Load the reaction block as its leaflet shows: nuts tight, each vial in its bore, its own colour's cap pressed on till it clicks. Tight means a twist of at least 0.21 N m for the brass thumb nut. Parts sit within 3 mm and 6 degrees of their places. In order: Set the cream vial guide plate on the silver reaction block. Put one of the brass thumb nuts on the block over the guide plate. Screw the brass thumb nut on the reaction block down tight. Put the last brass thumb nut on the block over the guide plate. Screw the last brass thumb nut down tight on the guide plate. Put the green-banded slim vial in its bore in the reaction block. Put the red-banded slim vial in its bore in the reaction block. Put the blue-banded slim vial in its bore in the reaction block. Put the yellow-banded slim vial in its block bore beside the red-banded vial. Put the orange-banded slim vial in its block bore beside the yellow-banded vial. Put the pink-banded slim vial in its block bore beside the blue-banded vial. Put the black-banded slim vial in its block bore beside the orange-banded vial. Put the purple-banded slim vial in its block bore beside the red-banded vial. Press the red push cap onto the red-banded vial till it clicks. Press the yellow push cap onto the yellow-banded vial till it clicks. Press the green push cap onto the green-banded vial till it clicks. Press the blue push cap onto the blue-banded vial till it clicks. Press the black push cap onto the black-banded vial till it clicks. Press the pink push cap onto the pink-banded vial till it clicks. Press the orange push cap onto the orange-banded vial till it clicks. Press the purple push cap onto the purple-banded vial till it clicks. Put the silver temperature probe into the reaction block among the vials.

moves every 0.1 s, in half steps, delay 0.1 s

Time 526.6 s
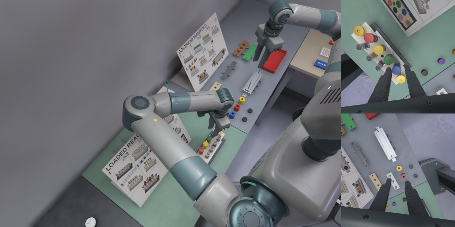C558 R600696437500600500531500405036e681652437 L546741373500600500463500593034e470651342

L529484620500530500500
L529496631500532500503
L527520621501530501500
L521548602503524500500
L512584565503516500500
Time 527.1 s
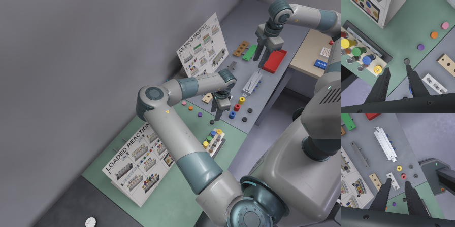C558 R600696438500600500531500405036e681652437 L551742397500600499481501598042e482653351

L506610534
L502616510
L501604501
L500572497
hold
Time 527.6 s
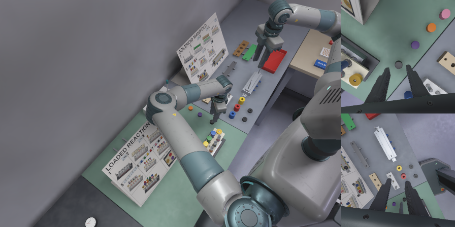C558 R599696437500600500531500405036e681652437 L551762401500600500485500599042e487666353

hold
L500504497
hold
hold
L501514499
L501530499
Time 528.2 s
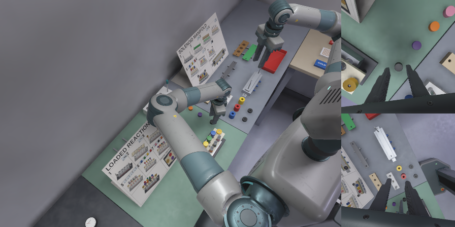C558 R600696437500600500531500405036e681652437 L551764401500600500485500599042e487668353

L501542499
L501542499
L500530497
L500516497
hold
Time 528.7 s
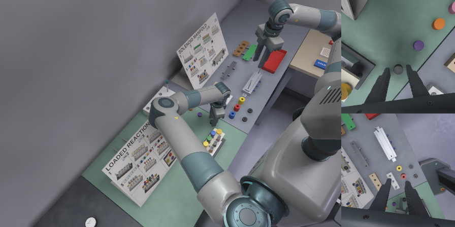C558 R600696437500600500531500405036e681652437 L552771401500600500485500599042e489673353

hold
hold
L500500497500502500460
L500498497500502500460
L500498497500500500472
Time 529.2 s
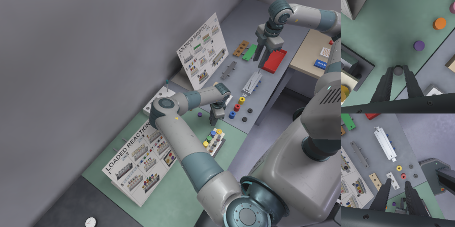C558 R600696437500600500531500405036e681652437 L552772401500600500485500599024e489673353

hold
L500494497
L500470497
L500440497
L500406497
L498382493500502500500
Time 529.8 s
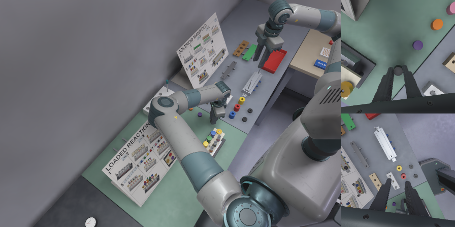C558 R600696437500600500531500405036e681652437 L552765402500600500485500599024e487668353

L498372476500508500500
L495374456500516500500e470412488
L492392425499526501500
L486414400499534501500
L484442379497540500500
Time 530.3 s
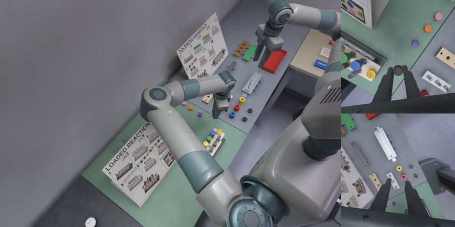C558 R600696437500600500531500405036e681652437 L551743393500600501496499600024e481652350

L483464369497544500500
L482478363497548500500
L482484363497548500500
L484488373497544500500
L487490390497536500500
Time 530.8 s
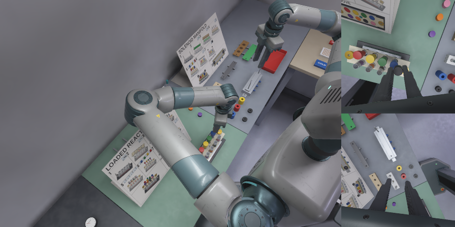C558 R600696437500600500531500405036e681652437 L547737368500600501526499597024e470647342

L490494424499526499500
Le490492487
hold
hold
L501498496500500500500
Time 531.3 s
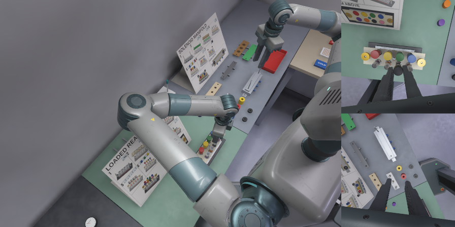C558 R600696437500600500531500405036e681653437 L546737359500600500537500593024e467645339

hold
hold
L506516494
L510530493
L510538493
L506536494
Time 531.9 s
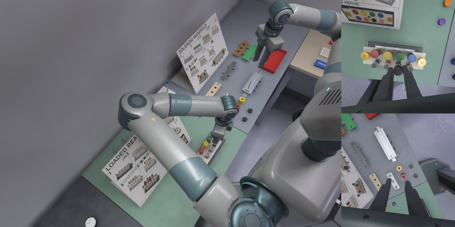C558 R600696437500600500531500405036e680653437 L547739358500600500536500593024e468648340

L501532496
L501528496
L500526497
L500524497
L500516497501500501500
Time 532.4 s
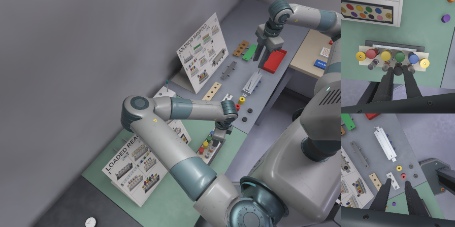C558 R600696437500600500531500405036e680653437 L548745358500600500537500593024e469653341

L500510497
L499496496
L499484496
L499482496
hold
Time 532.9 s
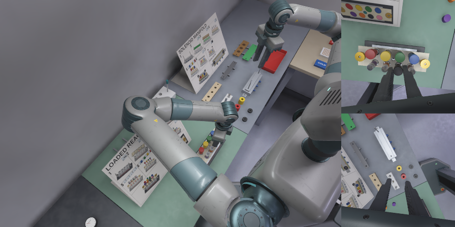C558 R600696437500600500531500405036e680653437 L548745358500600501537500593024e469652341

hold
hold
hold
L500498497
hold
L500506497
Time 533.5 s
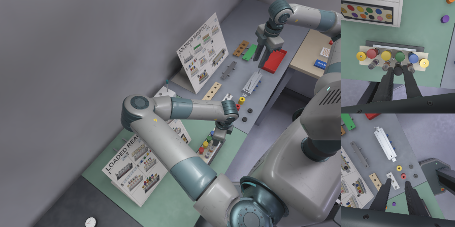C558 R600696437500600500531500405036e681653437 L548744358500600501537499593024e469651341

L500514497
hold
L500508497500500500515
L500502497500500500505
L499496496
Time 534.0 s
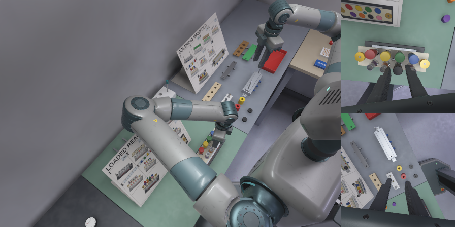C558 R600696437500600500531500405036e680653437 L548745358500600501537500593029e469653341

L497470497
L492440506500496500500
L469426532500484500500
L443430559500470500503e470442465
L419452583500458500500
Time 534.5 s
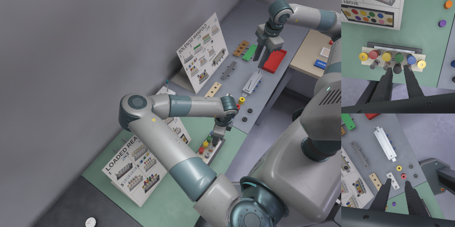C558 R600696437500600500531500405036e681653437 L544736362500600500530500595030e466646338

L405472598500452500504
L404488608500450500500
L408494615500448500500
L418496619500448500500
L427496624501446501504
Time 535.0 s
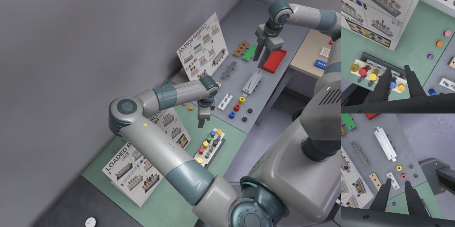C558 R599696437500600500531500405036e681653437 L526733383500600499498501600034e461644333

L438498630503446500500
L448498634504448501500e542512543
L460498639503448500500
L470498643503448503503
L480502647501446501500
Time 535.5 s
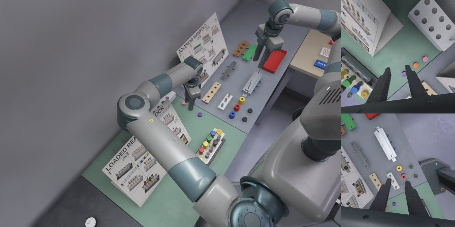C558 R600696437500600500531500405036e681652437 L516733410501600499463501593041e469647341

L487510643503448503500
L492544623504456501500
L496580593504468501500
L497616555503480503500
L499634527503490503504
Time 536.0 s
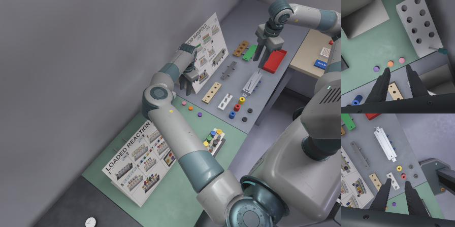C558 R600696438500600500531500405036e681652437 L514743432501600499439501579041e486657353

L500632508
L501616501
L503580497503500500497
hold
hold
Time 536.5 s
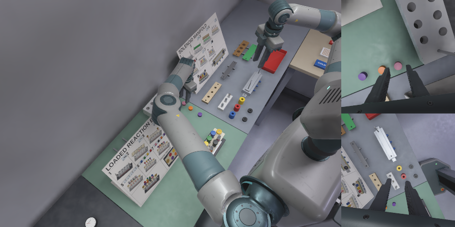C558 R600696437500600500531500405036e681652437 L514763434500600500437500578042e491671355

hold
hold
hold
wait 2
L503514500
L507530501
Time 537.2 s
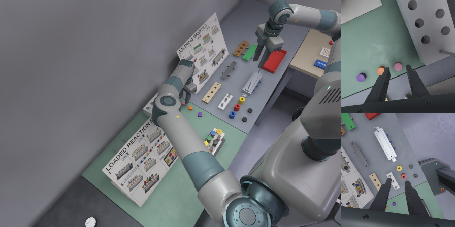C558 R600696437500600500531500405036e681652437 L514764434500600500437500578042e491671355

L507542501
L506542500
L501530499
hold
hold
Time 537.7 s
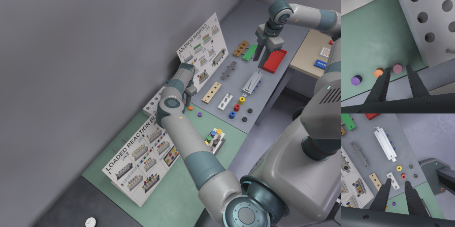C558 R600696437500600500531500405036e681652437 L515771435500600500437500578042e495676356

L501500496
hold
hold
L500498497500500500460
L500498497500500500460
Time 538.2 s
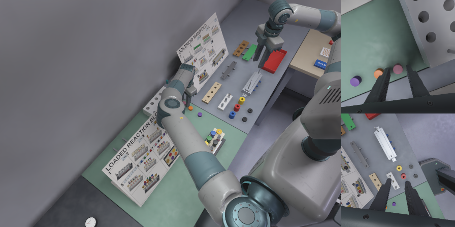C558 R600696437500600500531500405036e681652437 L515772435500600500437500578035e495677356

L500498497500500500465
hold
L501492496
L501468493501502501500
L504438490
L511408474500506500500
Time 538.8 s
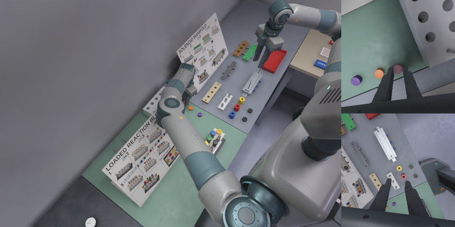C558 R600696438500600500531500405036e681652437 L515768434499600501438499578024e493674355

L523394456500510500500
L536398429499518499500
L548412407499524499500
L558434389499528499500e443438470
L563452377497530500500e450444471
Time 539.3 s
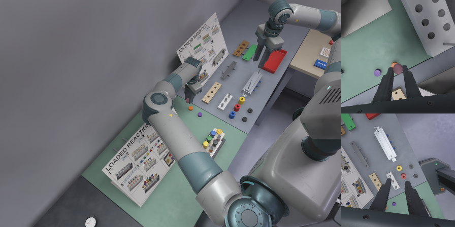C558 R600696437500600500531500405036e681652437 L522751422499600502447498585024e481660350

L566464372497532500500
L567468370497532500500
L569470372496532499500
L567470370496532499500
L569470372496534499500
